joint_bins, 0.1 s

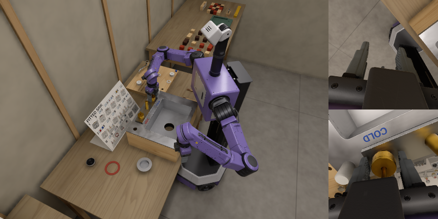R joints 72 50 109 123 39 125 74, 409 -150 213, 0 -1 -100, 74 68 -1, 54. L joints 153 101 53 128 -14 -157 100, 340 399 327, 0 0 -100, 0 -100 0, 51. Torso joints 764. Base. Camera 540 917 1323, -13 -64 -76, -98 20 0

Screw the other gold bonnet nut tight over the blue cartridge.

131 129 126 129 131 124 90 146 128 128 129 128 129 128 128 138 128 128 128 128
